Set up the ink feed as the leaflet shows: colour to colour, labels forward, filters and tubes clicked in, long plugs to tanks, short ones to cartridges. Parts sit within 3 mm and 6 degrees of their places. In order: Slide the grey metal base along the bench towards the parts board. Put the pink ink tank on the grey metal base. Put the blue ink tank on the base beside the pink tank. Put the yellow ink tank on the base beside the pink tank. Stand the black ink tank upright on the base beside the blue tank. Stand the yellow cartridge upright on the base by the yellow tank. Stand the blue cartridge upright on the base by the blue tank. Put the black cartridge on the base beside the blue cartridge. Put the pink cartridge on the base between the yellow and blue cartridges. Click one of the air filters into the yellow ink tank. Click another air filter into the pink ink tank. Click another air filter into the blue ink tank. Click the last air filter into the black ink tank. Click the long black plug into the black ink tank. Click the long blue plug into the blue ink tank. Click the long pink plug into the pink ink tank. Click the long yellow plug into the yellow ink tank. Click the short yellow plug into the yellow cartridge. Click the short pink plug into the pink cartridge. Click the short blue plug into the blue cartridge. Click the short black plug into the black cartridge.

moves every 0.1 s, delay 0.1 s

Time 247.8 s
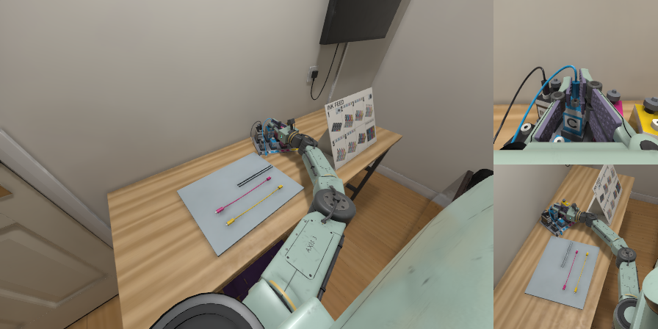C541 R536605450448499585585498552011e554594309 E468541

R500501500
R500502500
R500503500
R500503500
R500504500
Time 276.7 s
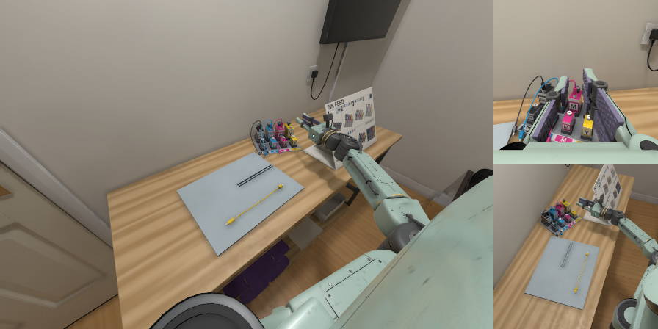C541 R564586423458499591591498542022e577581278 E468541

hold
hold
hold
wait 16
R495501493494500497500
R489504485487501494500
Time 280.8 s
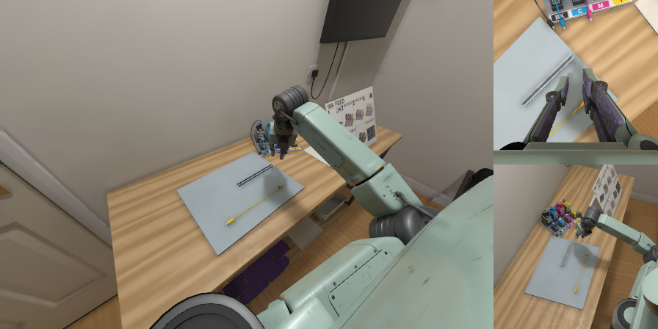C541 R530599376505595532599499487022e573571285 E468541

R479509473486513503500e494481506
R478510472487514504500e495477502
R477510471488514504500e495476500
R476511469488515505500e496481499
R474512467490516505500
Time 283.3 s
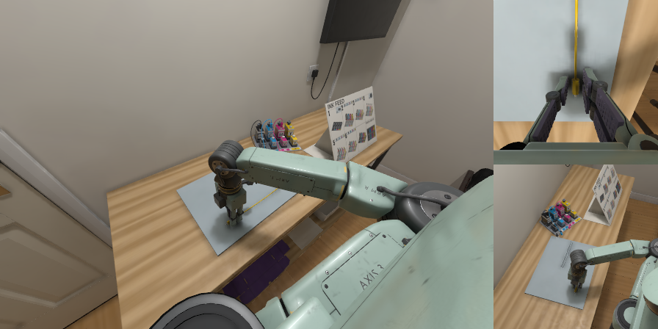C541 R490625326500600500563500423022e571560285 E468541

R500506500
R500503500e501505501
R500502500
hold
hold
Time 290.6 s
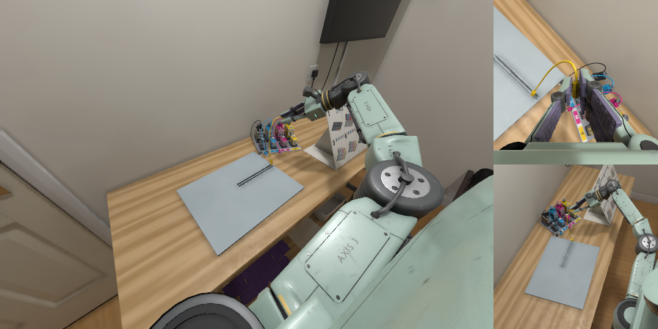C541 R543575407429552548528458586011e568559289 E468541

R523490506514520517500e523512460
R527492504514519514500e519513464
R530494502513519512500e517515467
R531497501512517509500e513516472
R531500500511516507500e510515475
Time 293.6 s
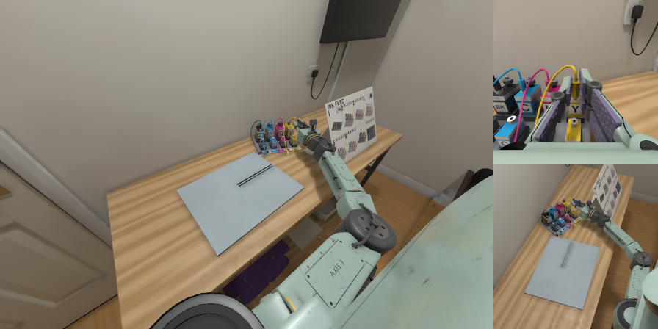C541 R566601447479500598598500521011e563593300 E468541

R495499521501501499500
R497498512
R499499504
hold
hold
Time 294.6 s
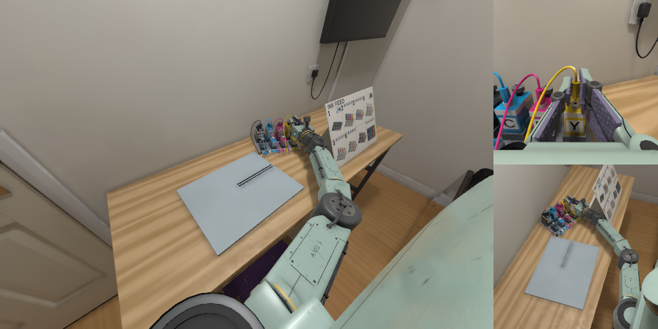C541 R564603455480498598598498520011e556596307 E468541

hold
hold
hold
R499501500
R499502500
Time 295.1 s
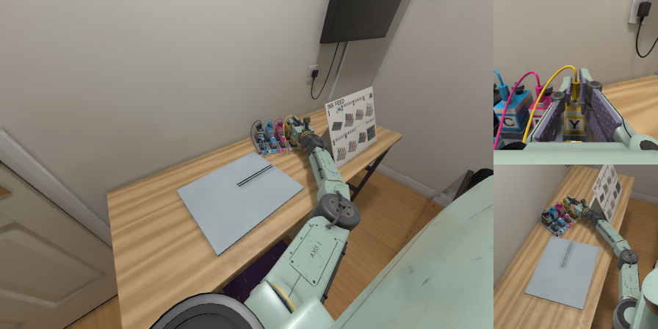C541 R564603455480498598598498520011e556596307 E468541

R500502500
R500502500
R500503500
R500505500
R500505501
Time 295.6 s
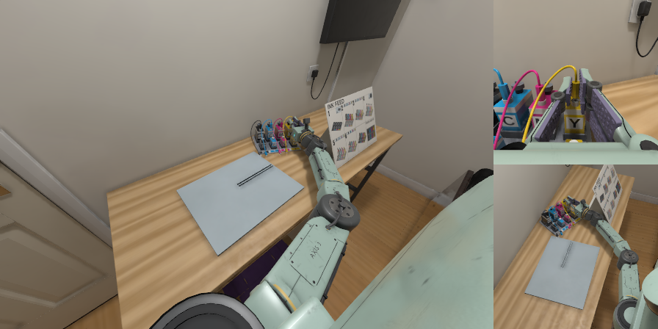C541 R564604455480498598598498520011e556597307 E468541

R499505501
hold
hold
hold
R500506501
R500508501
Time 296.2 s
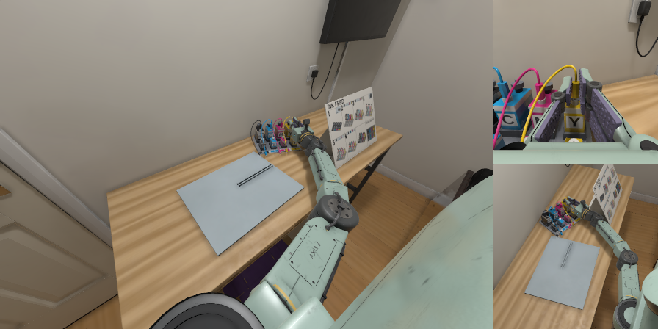C541 R564605455480497598598498520011e556597308 E468541

R499510501
R499510501
R500510501
R500506501
R500504501
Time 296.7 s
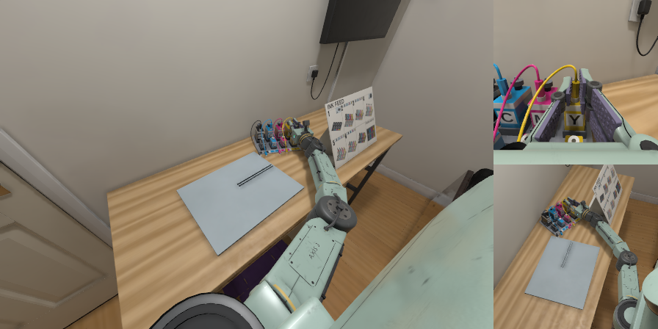C541 R564606455480497598598498520011e555598308 E468541

R499501501
R499499501
R499497501
hold
R500497500
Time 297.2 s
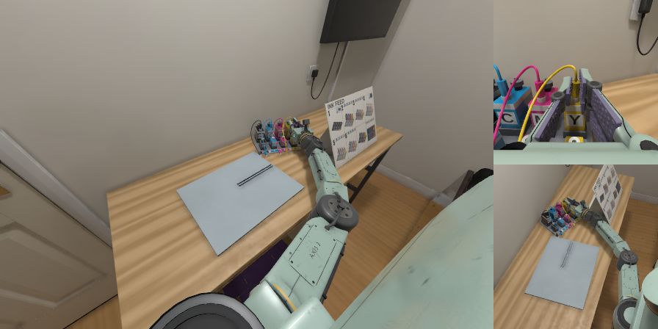C541 R563605455480498598598498520011e556597307 E468541

hold
hold
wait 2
R500502500
R500503500500500500511
R500503500
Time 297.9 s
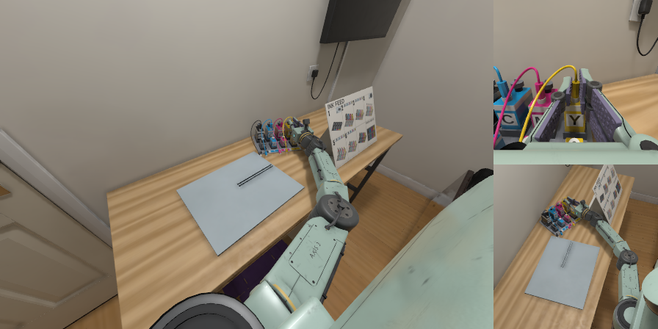C541 R564606455480498598598498520011e556597307 E468541

hold
hold
R501500498
R502500491
R504500482
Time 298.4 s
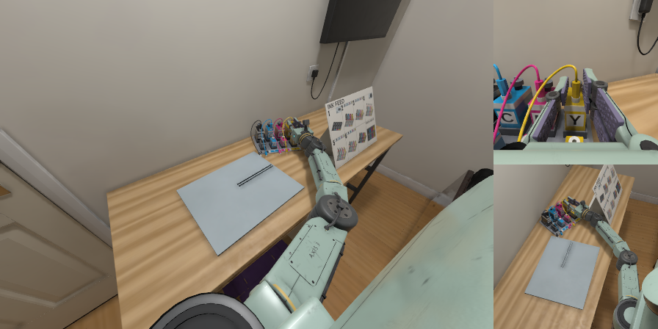C541 R564606454480498598598498520022e557598306 E468541

R506497473
R507492467
R508484461
R508477459
R508470462
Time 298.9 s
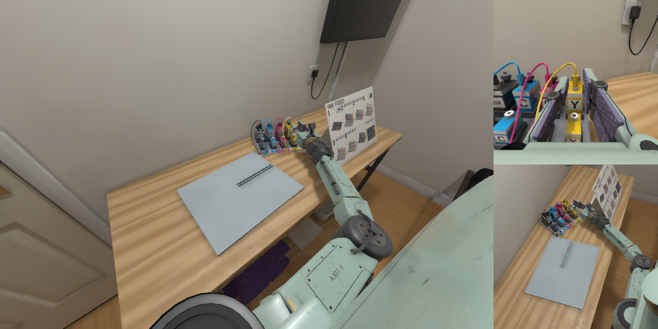C541 R567602438481498598598498519022e572597286 E468541

R507466467
R505466473
R504472480
R502483489
hold
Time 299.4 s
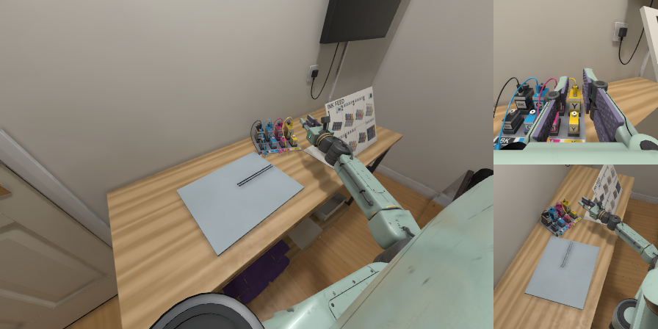C541 R570586424481498598598498519022e578586273 E468541

hold
hold
hold
B502506500
B506515500
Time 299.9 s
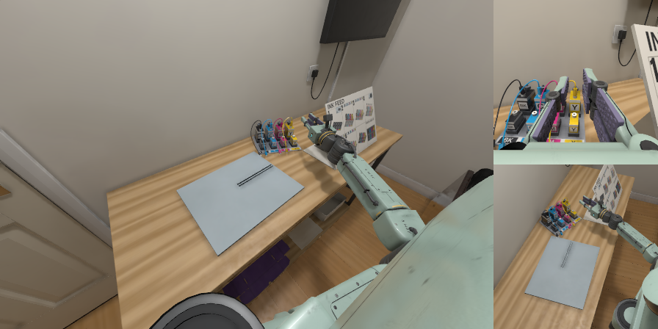C541 R570586423480498598598498520022e578586273 E468541

B511524500
B513528500
B511527500
B508520500
B504510500
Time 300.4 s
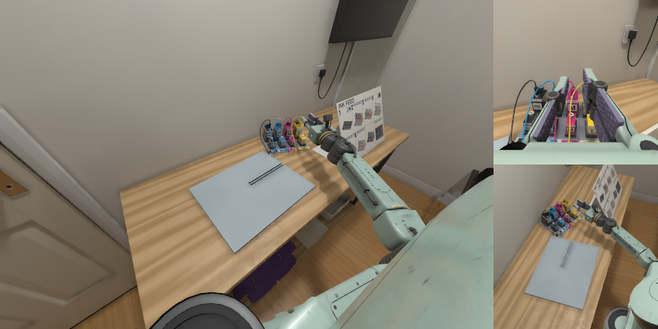C541 R570585423480498598598498520022e579586273 E468541

hold
hold
hold
hold
hold
hold
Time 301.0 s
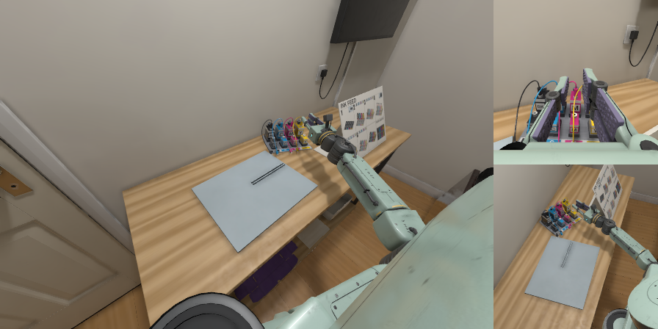C541 R570586423480498598598498520022e578586273 E468541

Re500504501
Re499510500
hold
Re499509500
hold
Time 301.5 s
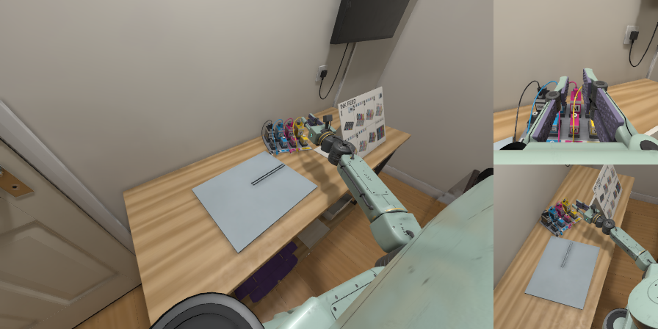C541 R570586423480498598598498520022e578590273 E468541

Re499510500
Re498513501
hold
Re498512502
Re497516502
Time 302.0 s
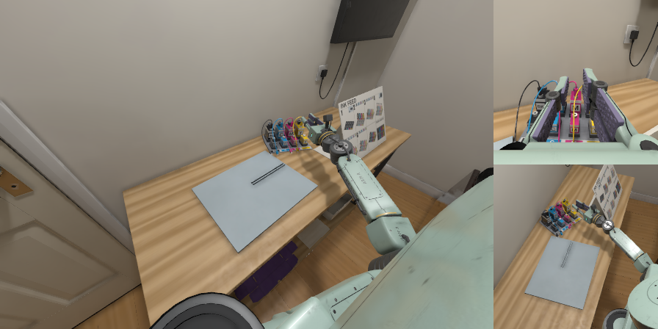C541 R570585423480498598598498520022e577594273 E468541

R500501500500500500503e496518502
R500505499496500499500e500500500
R499514497490500498500e505478497
R500518496485500497500
R501522495482499497500
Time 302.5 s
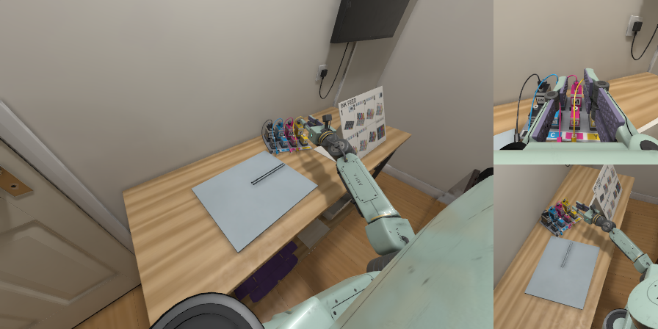C541 R570590422480511597598498520025e578589273 E468541

R502522495482499497500
R502524495482500496500
R501523495482500496500
R501522495482500496500
R500522495482500497500
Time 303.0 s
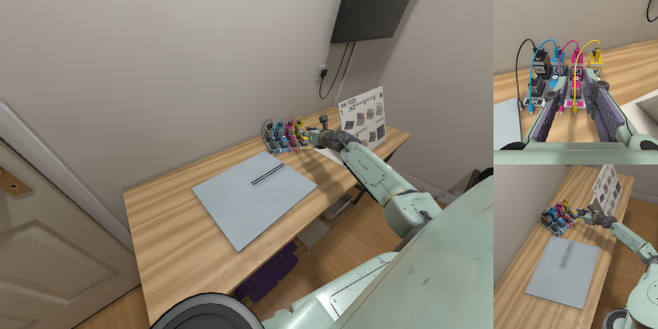C541 R571602420481542589598499521025e577570275 E468541

R500523495482500497500
R500523496482499497500
R501524498483499496500
R499523503487500497500
R497521508491500498500
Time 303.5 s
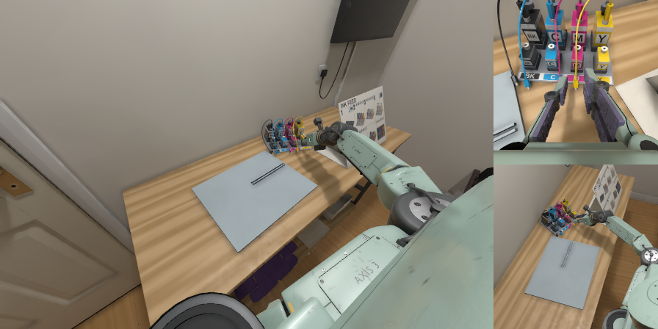C541 R571614419483566573597500522025e572563285 E468541

R497515508
hold
hold
hold
R500501501
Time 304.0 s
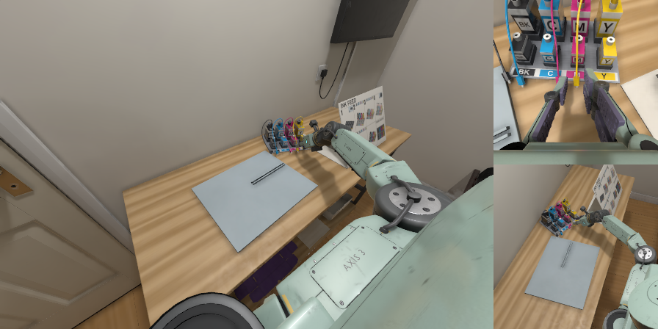C541 R570618421484569570597500522025e570564288 E468541

R500507505505500501500
R499513509509499502500
R498514512507499502500
R498511512503499501500
R497508510
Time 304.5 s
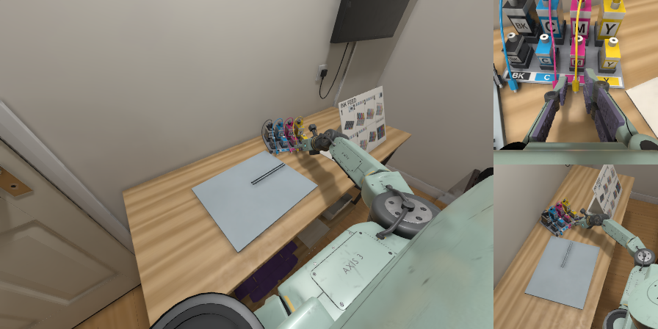C541 R570623425481563576597500524025e570573290 E468541

R498507507
R499503504
hold
hold
R500500500501500500482
hold
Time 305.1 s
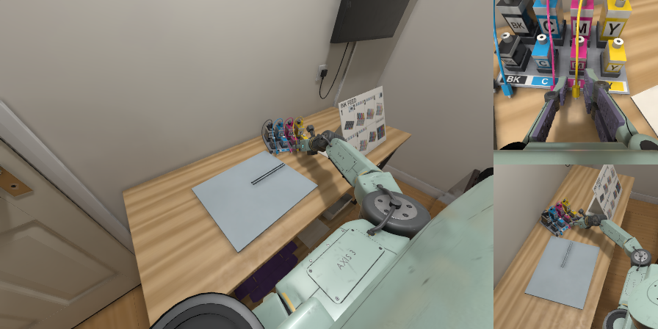C541 R569625427481562576597500524025e570574292 E468541

R500500500500500500500
R500500500
hold
hold
hold
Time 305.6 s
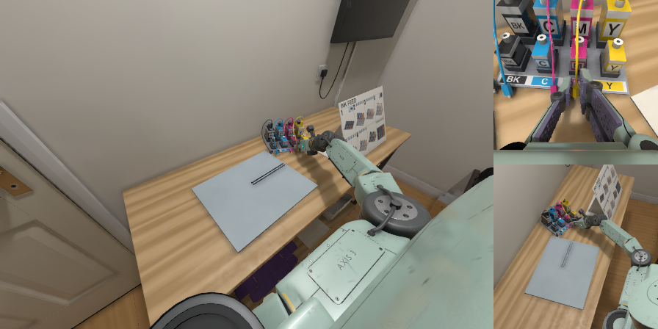C541 R569625427481562576597500524011e570574292 E468541

hold
hold
hold
R502489495504500501500
R504478490508500502500
R507473486512499503500
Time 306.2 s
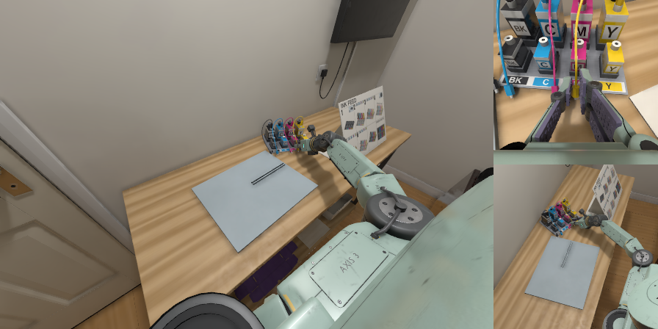C541 R570621425481558579597500524011e572574287 E468541

R508476487516499504500
R513482490518499505500
R516486493518499505500
R520490495518499505500
R522493497518499505500
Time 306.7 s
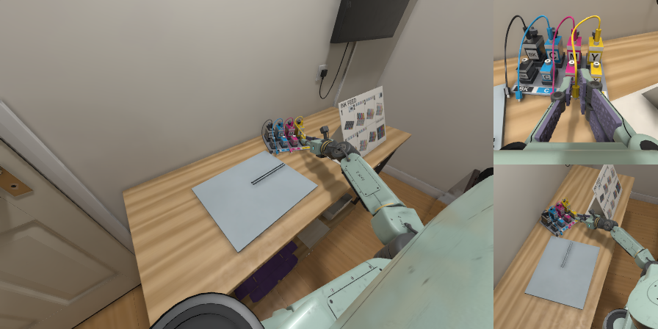C541 R576611420476531592597500525011e577592275 E468541

R524494497519499505500
R522494500518499505500
R516495509515500504500
R508496520511500503500
R498498531507500502500
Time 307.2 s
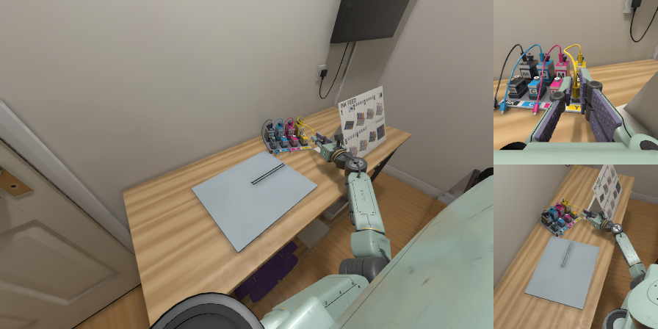C541 R586608423473503596596500527011e569613281 E468541

R493499538
R490500538501501499500
R491501532
R493501526
R494501520500501499500
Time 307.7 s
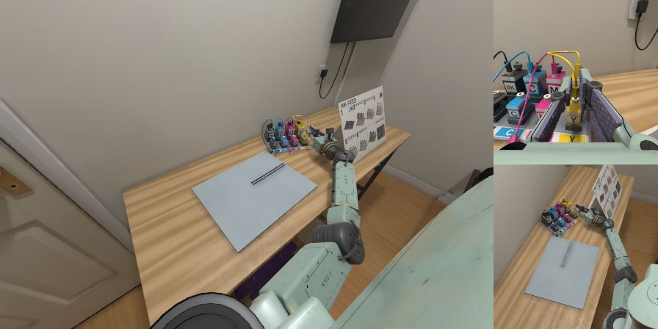C541 R582608440473499596596499527011e558608300 E468541

R496501511
hold
R501500500
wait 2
R500502500
R500505500
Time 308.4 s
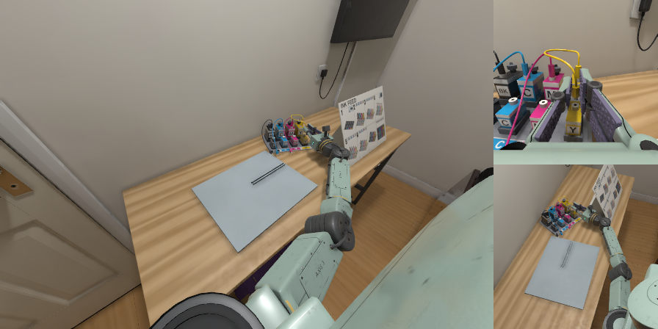C541 R581608443474500596596498526011e556607304 E468541

R500507500
R500506501
hold
R500501500
hold
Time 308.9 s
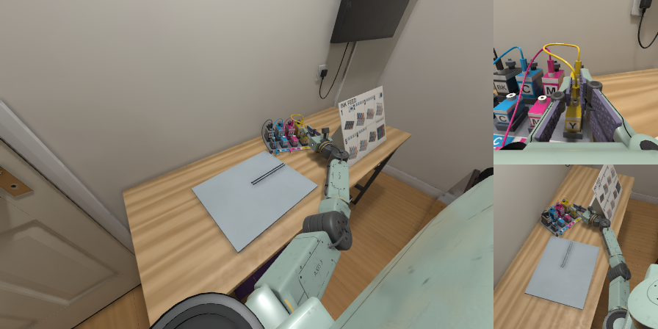C541 R581611443474500596596498526011e555608304 E468541

hold
R499500500
R499501500
R500502500
R500503500
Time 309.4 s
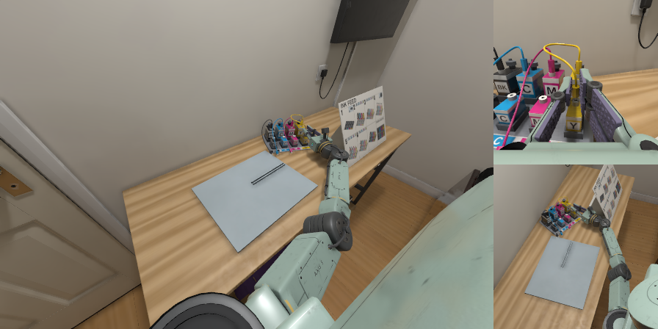C541 R581611443474500596596498526011e555608304 E468541

R500503500
R500504500
R500505500499500500500
R500505500
R500505500
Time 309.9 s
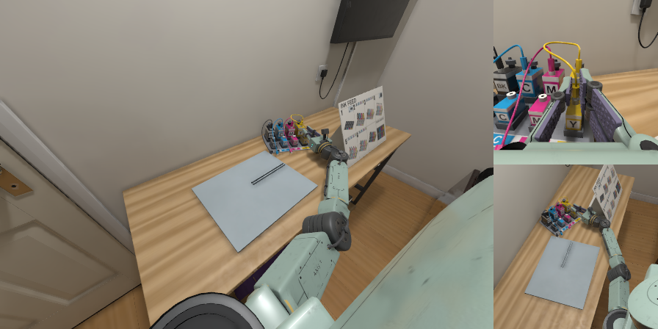C541 R581612443474499596596498526011e555608304 E468541

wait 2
R500506500
R500508500
R500509500
R500510500
R500510500
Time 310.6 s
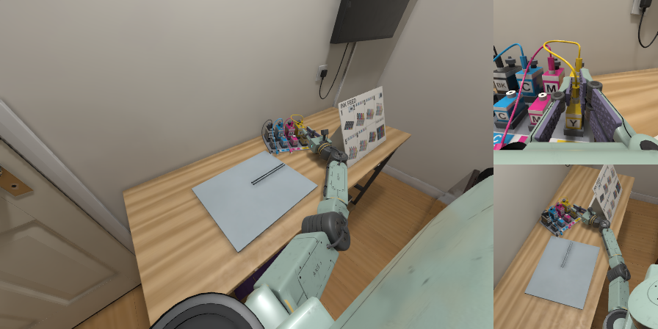C541 R581613443474499596596498526011e555609305 E468541

hold
R500504500
R500502500
R500499500
R500497500
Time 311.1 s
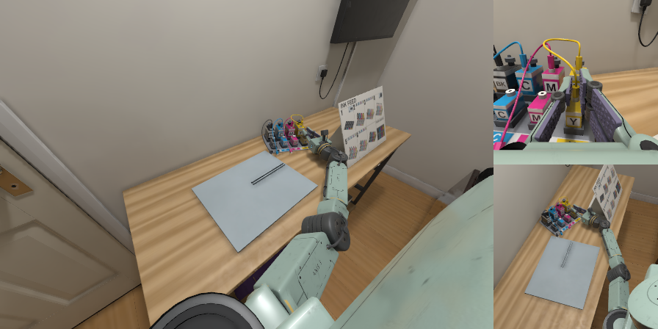C541 R581613443474499597596498526011e555609304 E468541

hold
hold
hold
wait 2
R500501500
R500503500500500500511
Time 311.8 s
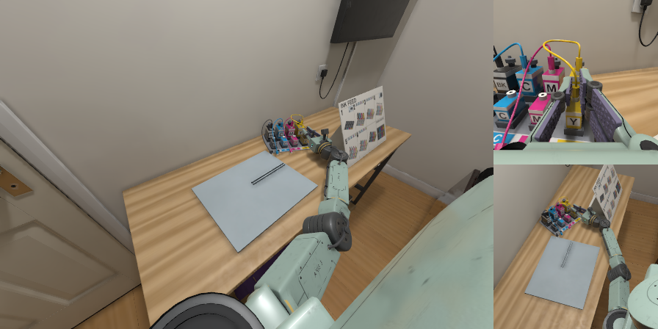C541 R581612443474500596596498526011e555608304 E468541

R500503500
hold
hold
R501501499
R503500492
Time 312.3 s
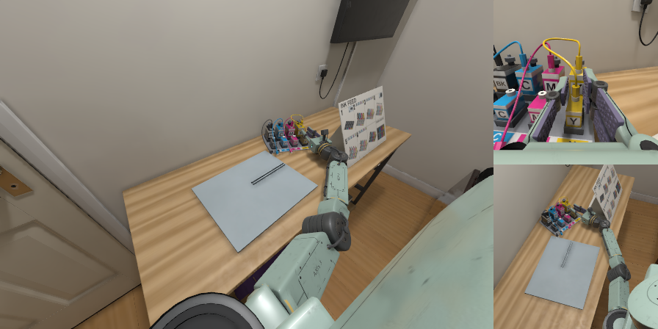C541 R581613443474500596596498526022e555609304 E468541

R505500484
R507498475
R508496469
R510493464
R510491461e522507457
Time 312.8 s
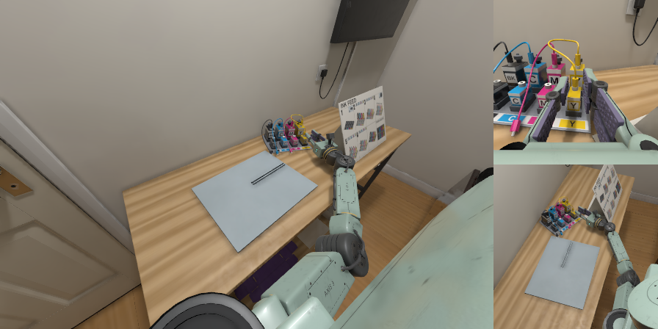C541 R585611430474500597597498526022e564615288 E468541

R509490465
R508491471
R504495483
hold
R500500500
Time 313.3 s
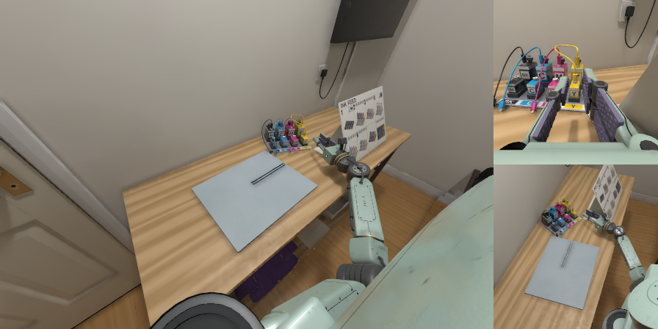C541 R588608418474500597597498526022e570616275 E468541

hold
R499499500499500499503
R493500501493500498500
R487502501487500497500
R484502501483500495500
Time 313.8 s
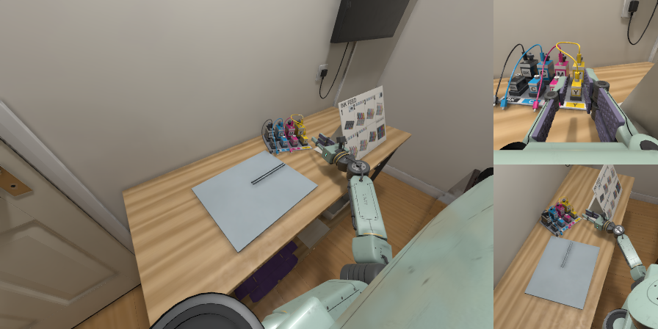C541 R585608418474510596596498526025e573610274 E468541

R483504500482500495500
R483503501481499495500
R483504501481499495500
R483503501481500495500
R482504500481500495500
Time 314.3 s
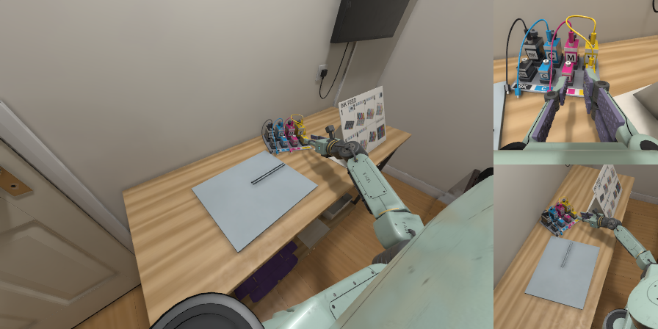C541 R576610419476542587596499527025e577583276 E468541

R483503500481500495500
R483503500481499495500
R483502501482499495500
R484503501482500495500
R483504502481500495500
